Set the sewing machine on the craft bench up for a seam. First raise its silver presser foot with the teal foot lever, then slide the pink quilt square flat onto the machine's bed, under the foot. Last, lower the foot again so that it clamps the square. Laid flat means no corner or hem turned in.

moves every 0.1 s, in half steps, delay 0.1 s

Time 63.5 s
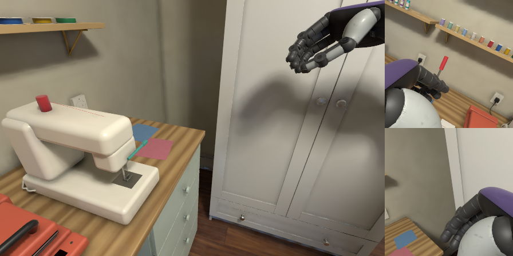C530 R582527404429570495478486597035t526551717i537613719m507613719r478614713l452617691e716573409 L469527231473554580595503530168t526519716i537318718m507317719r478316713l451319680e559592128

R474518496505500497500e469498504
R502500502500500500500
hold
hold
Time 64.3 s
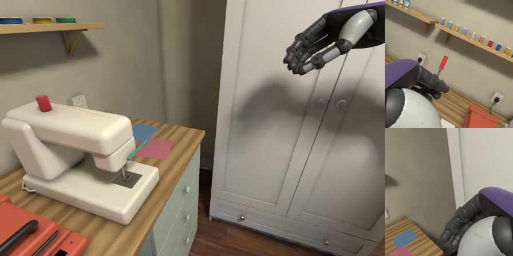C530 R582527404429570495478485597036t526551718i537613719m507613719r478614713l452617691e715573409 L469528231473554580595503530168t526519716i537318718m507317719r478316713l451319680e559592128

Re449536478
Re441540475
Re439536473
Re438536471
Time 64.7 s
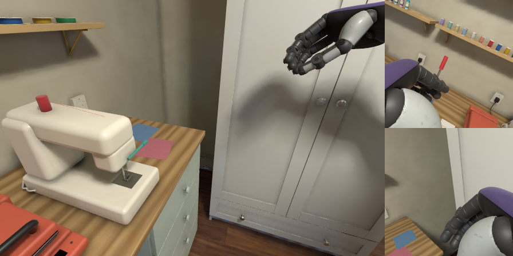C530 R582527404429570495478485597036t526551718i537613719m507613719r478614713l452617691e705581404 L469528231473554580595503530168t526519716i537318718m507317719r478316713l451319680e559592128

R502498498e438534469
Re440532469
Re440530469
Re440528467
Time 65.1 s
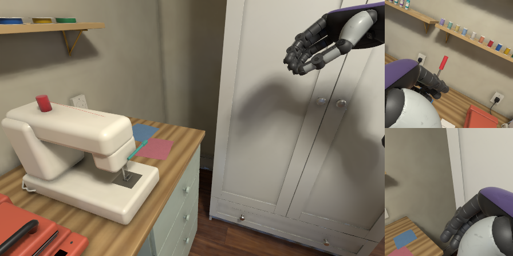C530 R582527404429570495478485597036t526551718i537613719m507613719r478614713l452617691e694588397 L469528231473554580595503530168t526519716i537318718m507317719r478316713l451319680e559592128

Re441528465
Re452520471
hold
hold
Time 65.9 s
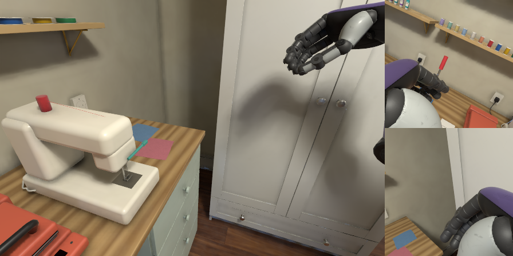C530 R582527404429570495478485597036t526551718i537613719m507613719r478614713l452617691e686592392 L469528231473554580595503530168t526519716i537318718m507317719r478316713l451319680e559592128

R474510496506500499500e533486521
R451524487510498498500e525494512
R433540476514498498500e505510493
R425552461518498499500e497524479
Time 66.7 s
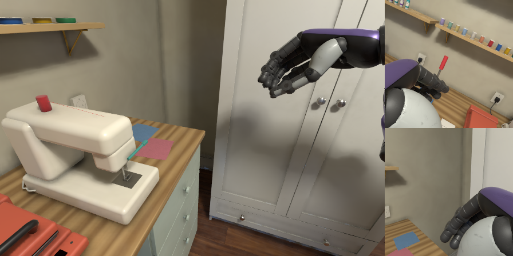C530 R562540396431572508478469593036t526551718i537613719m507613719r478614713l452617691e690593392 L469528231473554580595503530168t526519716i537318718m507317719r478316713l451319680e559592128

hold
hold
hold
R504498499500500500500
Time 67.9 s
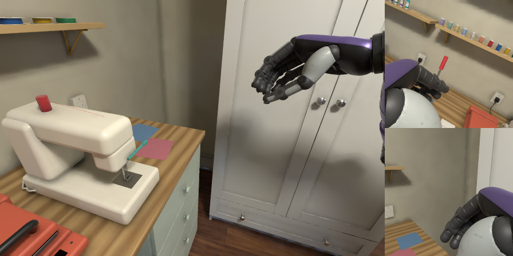C530 R554547392433573512476463590036t526551718i537613719m507613719r478614713l452617691e688595389 L469528231473554580595503530168t526519716i537318718m507317719r478316713l451319680e559592128

R420556456518496499500e466520471
R420556456518496499500e466518471
R422556456518496499500e465520466
R420558456518494501500e465520464
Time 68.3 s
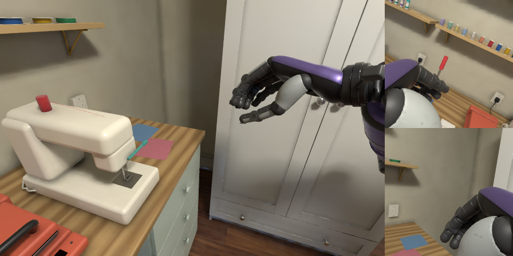C530 R536559384435572523474451583036t526551718i537613719m507613719r478614713l452617691e680599383 L469528231473554580595503530168t526519716i537318718m507317719r478316713l451319680e559592128

R420558456518494501500e463518466
R420560456518494499500e461516464
R420558456518494499500e459514462
R422556456518494501500e457512463
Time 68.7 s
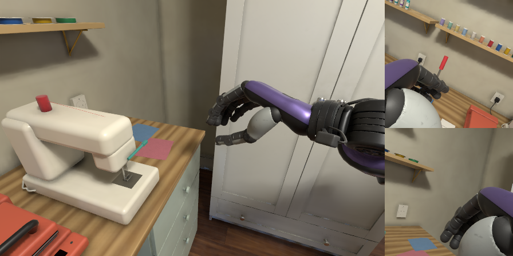C530 R519572376436570533472439574036t526551718i537613719m507613719r478614713l452617691e672602376 L469527231473554580595503530168t526519716i537318718m507317719r478316713l451319680e559592128

R422558456518494501500e455510463
R423556458516494498500e455506463
R431550463516494498500e457502465
R450536470512494500500e467500475
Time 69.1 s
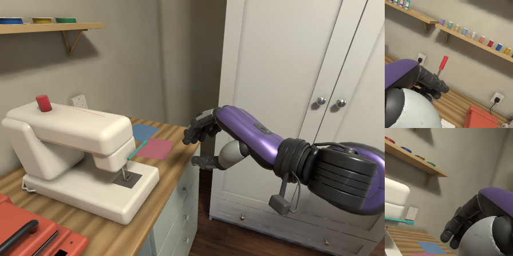C530 R501585367438566543469429564036t526551718i537613719m507613719r478614713l452617691e662604368 L469528231473554580595503530168t526519716i537318718m507317719r478316713l451319680e559592128

R469524479506494501500e478500485
R487508492e487498494
R498500498e492498499
R502496500498498502500e494496501
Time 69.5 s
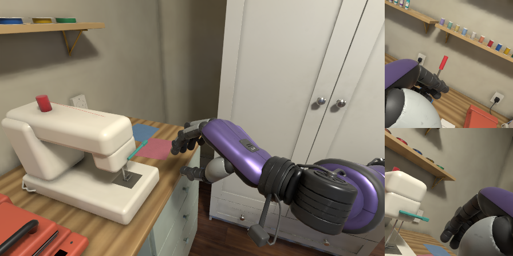C530 R497587366437565543468428562036t526551718i537613719m507613719r478614713l452617691e660604366 L469528231473554580595503530168t526519716i537318718m507317719r478316713l451319680e559592128

hold
hold
R489492504
R472486512500504500500
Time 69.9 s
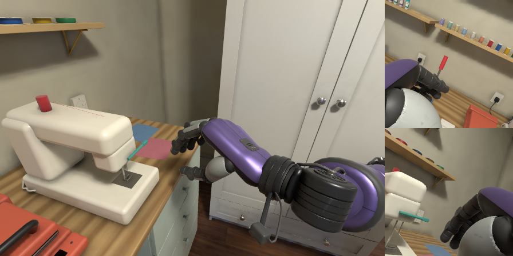C530 R497587366436564542469428562036t526551718i537613719m507613719r478614713l452617691e660604366 L469528231473554580595503530168t526519716i537318718m507317719r478316713l451319680e559592128

R450480523500506500500
R435476527500508500500e425472477
R431470532500508502500e421464476
R433472530500508502500e425464475
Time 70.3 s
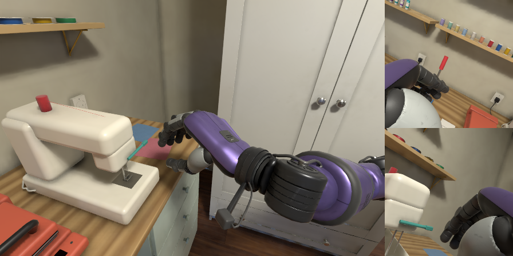C530 R484583372439565546472428564036t526551718i537613719m507613719r478614713l452617691e647599362 L469528231473554580595503530168t526519716i537318718m507317719r478316713l451319680e559592128

R442478526e436466478
R451482519e450470484
R463480515
R476472513
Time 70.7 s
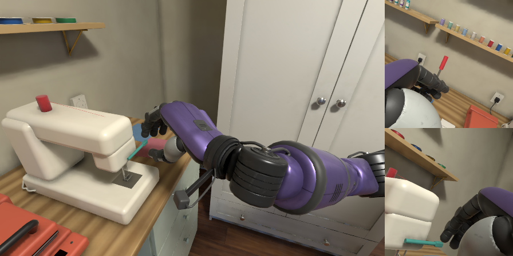C530 R472579377441565547473429565036t526551718i537613719m507613719r478614713l452617691e637593359 L469528231473554580595503530168t526519716i537318718m507317719r478316713l451319680e559592128

R489460508
R499448504502500502500
R502444498
R501444492e470476498
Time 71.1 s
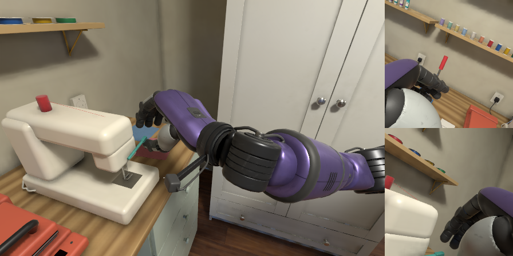C530 R470568379440564548474428564036t526551718i537613719m507613719r478614713l452617691e634590360 L469528231473554580595503530168t526519716i537318718m507317719r478316713l451319680e559592128

R498448486e468474495
R496454483
R494460483
R498472486
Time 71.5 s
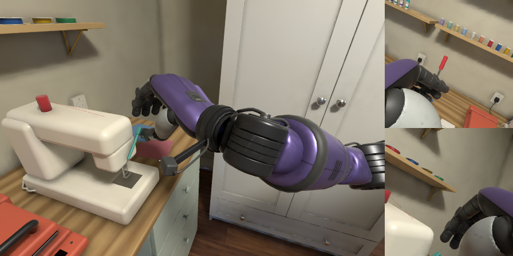C530 R469560375440564548474428564036t526551718i537613719m507613719r478614713l452617691e630586359 L469527231473554580595503530168t526519716i537318718m507317719r478316713l451319680e559592128

R501486492t500501499
R502494498
hold
hold
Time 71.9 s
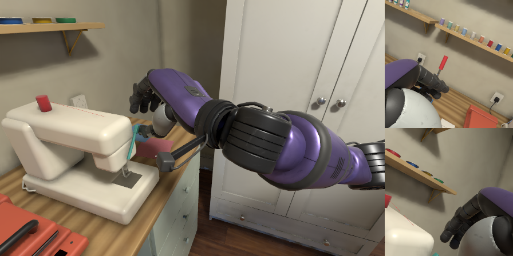C530 R469559375440564548474428564035t526551717i537613719m507613719r478614713l452617691e629586358 L469528231473554580595503530168t526519716i537318718m507317719r478316713l451319680e559592128

hold
hold
Rt501501501
hold
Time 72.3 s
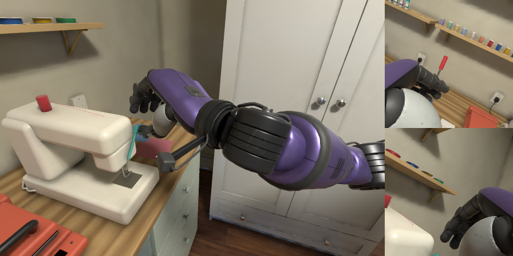C530 R469559375440564548474428564035t526551717i537613719m507613719r478614713l452617691e629586358 L469528231473554580595503530168t526519716i537318718m507317719r478316713l451319680e559592128

hold
R502496500
hold
hold
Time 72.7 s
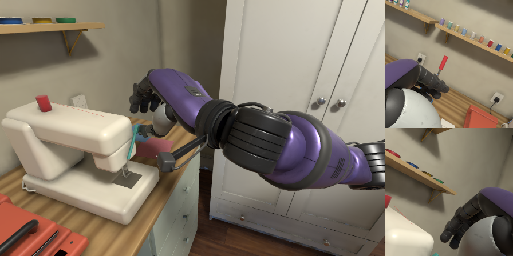C530 R469559375440564548474428564035t526551718i537613719m507613719r478614713l452617691e629586359 L469528231473554580595503530168t526519716i537318718m507317719r478316713l451319680e559592128

R512498502
R521502505t501500499
R534512513t500500499
R541522522500498498500
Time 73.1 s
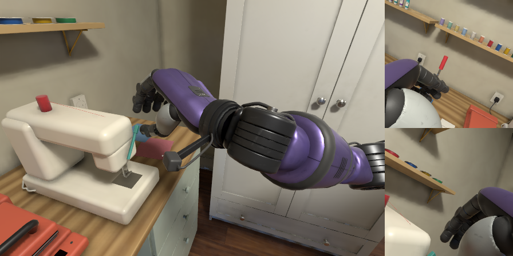C530 R473560376440564548474428564035t527552717i537613719m507613719r478614713l452617691e632588360 L469528231473554580595503530168t526519716i537318718m507317719r478316713l451319680e559592128

R537536540501496494500e538510532
R528548557503496492500e537504538
R518560569503496490500e537500540
R511566574503494490500e535498538
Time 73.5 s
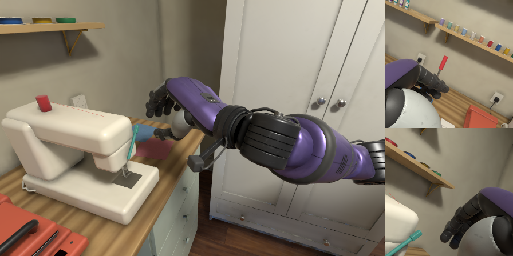C530 R479572389442567547467428561035t527552717i537613719m507613719r478614713l452617691e643590369 L469528231473554580595503530168t526519716i537318718m507317719r478316713l451319680e559592128

R509564578503494490500e533496535
R511564576503494490500e530494533
R509562576503494490500
R503564573503492490500
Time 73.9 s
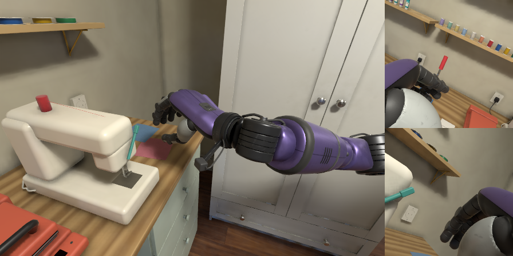C530 R480585403445569547459429558035t527552717i537613719m507613719r478614713l452617691e652589378 L469528231473554580595503530168t526519716i537318718m507317719r478316713l451319680e559592128

R492562570502490488500
R480560564502490488500
R471554558502490488500e476472509
R468554550502488488500
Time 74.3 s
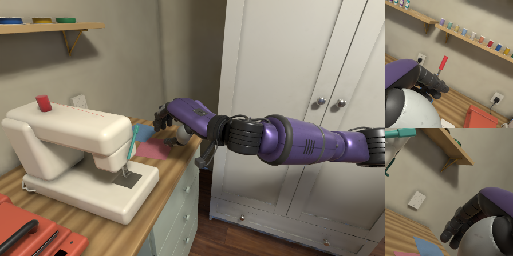C530 R474601419450575544446434552035t527552717i537613719m507613719r478614713l452617691e654585384 L469528231473554580595503530168t526519716i537318718m507317719r478316713l451319680e559592128

R476544539501490492500
R487538522501494496500
R495522509
R500510500
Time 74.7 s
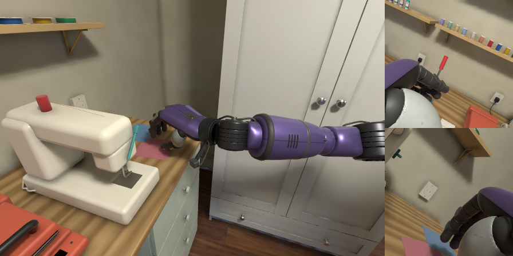C530 R471608424452577542441436550035t527552717i537613719m507613719r478614713l452617691e652583384 L469528231473554580595503530168t526519716i537318718m507317719r478316713l451319680e559592128

R503502496
hold
R500498498500500500500
hold
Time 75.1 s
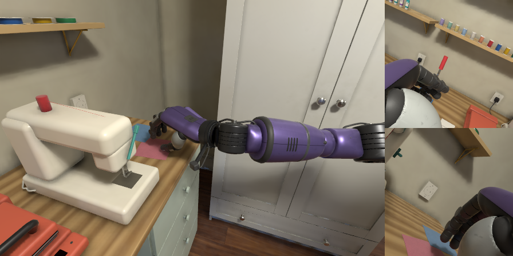C530 R471609423451577542442436550035t527552717i537613719m507613719r478614713l452617691e652583384 L469528231473554580595503530168t526519716i537318718m507317719r478316713l451319680e559592128

hold
hold
R504500501
R504504501
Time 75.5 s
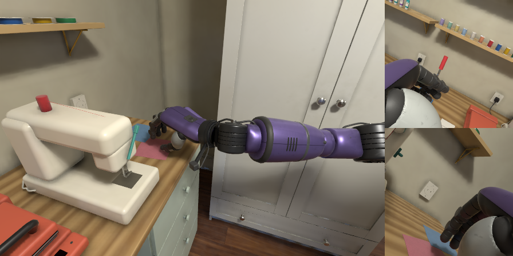C530 R471609423451577542442436550035t527552717i537613719m507613719r478614713l452617691e652583384 L469528231473554580595503530168t526519716i537318718m507317719r478316713l451319680e559592128

R502508500
R502508498
R502508498
R502508498
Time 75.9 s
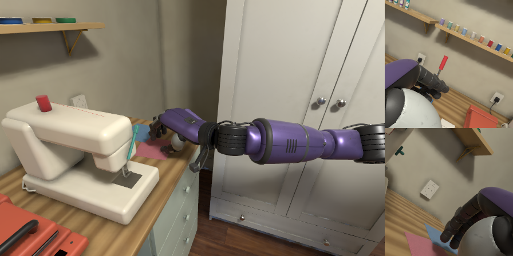C530 R471611423451577542442436550034t527552717i537613719m507613719r478614713l452617691e652584383 L469528231473554580595503530168t526519716i537318718m507317719r478316713l451319680e559592128

R502510500t500499501
R502512500t500497501
R502496500
Rt499493502
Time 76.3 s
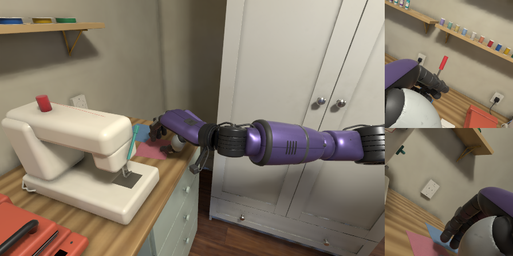C530 R471612423451577542442436550031t527555717i537613719m507613719r478614713l452617691e652585383 L469528231473554580595503530168t526519716i537318718m507317719r478316713l451319680e559592128

Rt499493502
Rt499494501
hold
hold
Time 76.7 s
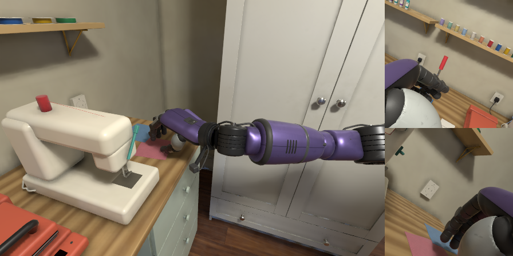C530 R471611423451577542442436550034t526552717i537613719m507613719r478614713l452617691e652584383 L469528231473554580595503530168t526519716i537318718m507317719r478316713l451319680e559592128

R504502501
R508502499t500494501
R515504494
R522504489
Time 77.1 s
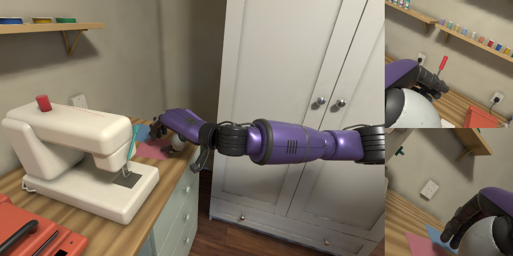C530 R473611423451577542442436550034t527552717i537613719m507613719r478614713l452617691e653585383 L469528231473554580595503530168t526519716i537318718m507317719r478316713l451319680e559592128

R529504484
R533504483t499493502
R535504481
R535504481
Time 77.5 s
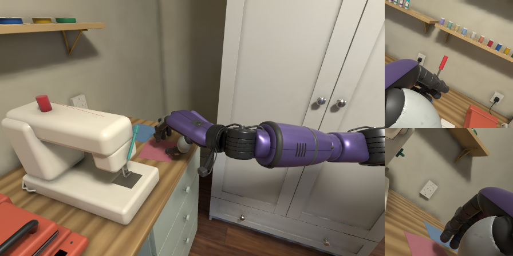C530 R478611419450576542443435550035t527552718i537613719m507613719r478614713l452617691e659588384 L469528231473554580595503530168t526519716i537318718m507317719r478316713l451319680e559592128

R535506481t499493501e506504501
R535506481
R535504483
R535504483
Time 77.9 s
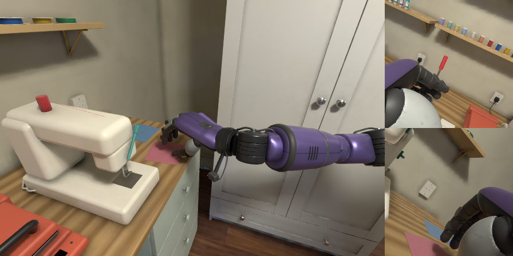C530 R486611415450576542443435550035t527552718i537613719m507613719r478614713l452617691e665590386 L469528231473554580595503530168t526519716i537318718m507317719r478316713l451319680e559592128

R535504481t498492501
R533506483
R526506486
R518504490
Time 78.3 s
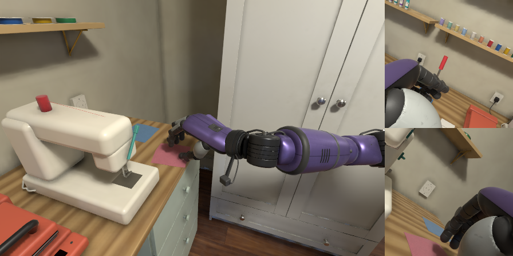C530 R492611411450576542443435550035t526551718i537613719m507613719r478614713l452617691e671591387 L469527231473554580595503530168t526519716i537318718m507317719r478316713l451319680e559592128

R511506496
hold
Rt499492501
hold
